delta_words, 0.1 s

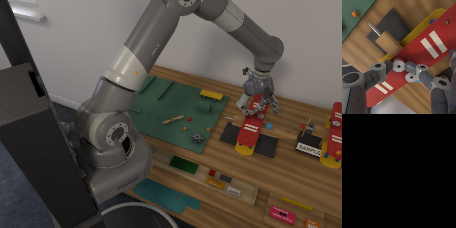R 324 706 792, 0 100 0, 95 0 31, 21, tips 0 -23 175, 30 98 175, 0 21 178, -30 95 176. Base. Camera 1636, -1 67 74, 100 2 0

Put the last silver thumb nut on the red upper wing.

R down 1 tipaway 0 close 15t500502499i500500500m500497499r500500500 B500500500
